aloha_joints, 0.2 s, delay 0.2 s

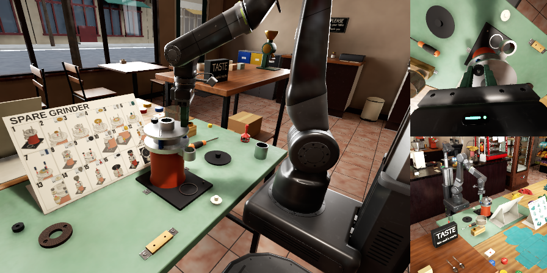R joints -24 20 99 0 61 169, 443 99 230, 0 0 -100, -58 82 0, 25. Torso joints 407. Base. Camera -53 606 515, 56 -71 -43, -77 -64 5
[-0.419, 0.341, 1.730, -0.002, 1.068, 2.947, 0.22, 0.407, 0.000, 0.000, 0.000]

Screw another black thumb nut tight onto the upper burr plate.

[-0.419, 0.339, 1.728, -0.002, 1.073, 2.947, 0.36, 0.408, 0.000, 0.000, 0.000]
